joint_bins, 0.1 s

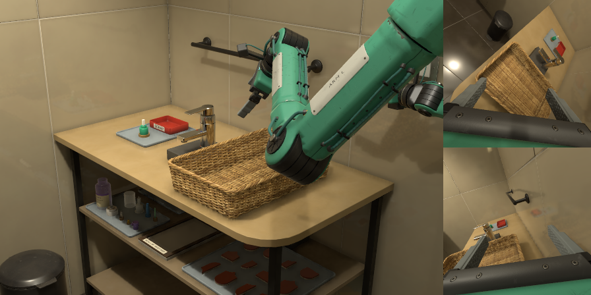R joints -18 8 3 114 -43 -16 -123, 541 -354 326, 97 -22 -7, -22 -97 -9, 110. L joints 34 14 -45 99 7 -80 -97, 671 54 357, 67 -8 -74, 41 -79 45, 110. Torso joints 945. Base. Camera -262 1114 771, 65 -67 -37, -72 -70 0

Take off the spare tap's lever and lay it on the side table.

128 128 128 128 128 129 128 255 129 127 127 127 127 127 111 255 129 128 128 128
